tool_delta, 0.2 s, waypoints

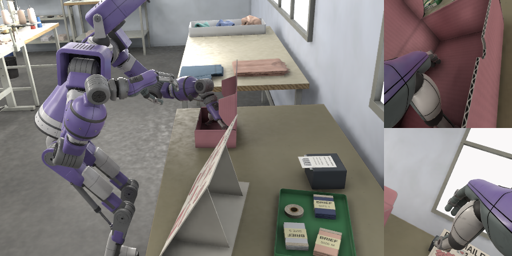R -104 427 1172, 64 68 35, 70 -71 9, 52, tips 15 13 125, 21 80 125, 4 80 126, -13 81 122. L 73 783 1595, 2 100 -1, -55 2 84, 96, tips 15 37 105, 21 -130 106, 4 -132 107, -13 -131 104. Base. Camera 1579, -2 43 90, 100 5 0

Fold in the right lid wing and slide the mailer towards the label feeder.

R498500501500500500501t500500500m500500500 L501500510498501500500t500494505i500500501m500512507r500500500 B503497501
